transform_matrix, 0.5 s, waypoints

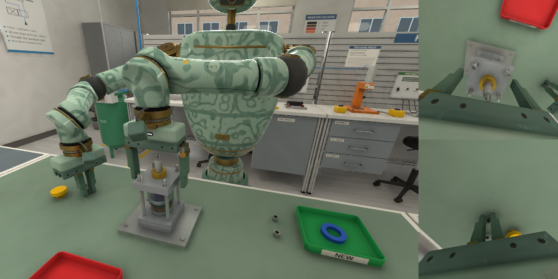R 501 -319 13, 0 -1 -100, 96 -27 0, 12. L 537 -74 123, 0 0 -100, -1 -100 0, 104. Base. Camera 858 111 351, -91 -21 -37, -24 97 2
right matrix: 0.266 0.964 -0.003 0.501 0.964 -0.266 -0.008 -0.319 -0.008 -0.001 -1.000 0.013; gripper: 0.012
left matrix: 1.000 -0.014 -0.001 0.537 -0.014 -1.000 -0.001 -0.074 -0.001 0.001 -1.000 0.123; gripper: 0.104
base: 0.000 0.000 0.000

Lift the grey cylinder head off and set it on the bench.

right matrix: 0.266 0.964 -0.005 0.502 0.964 -0.266 -0.008 -0.320 -0.009 -0.002 -1.000 0.011; gripper: 0.027
left matrix: 1.000 -0.014 -0.001 0.537 -0.014 -1.000 0.000 -0.074 -0.001 0.000 -1.000 0.122; gripper: 0.064
